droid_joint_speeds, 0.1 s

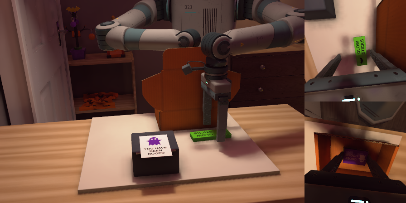R joints 80 11 -87 92 -100 91 -124, 583 34 44, 0 0 -100, -41 91 0, 87. L joints 85 24 -90 75 86 -86 -11, 714 144 52, 0 0 -100, -89 -46 0, 112. Torso joints 640. Base. Camera 1596 251 470, -89 -31 -35, -31 95 -4

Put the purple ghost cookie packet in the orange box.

[0.00, 0.00, 0.00, 0.00, 0.00, 0.00, 0.00, 0.34, -0.09, -0.02, -0.01, -0.05, -0.07, 0.07, -0.02, 0.13, 0.001, 0.000, 0.000, 0.00]
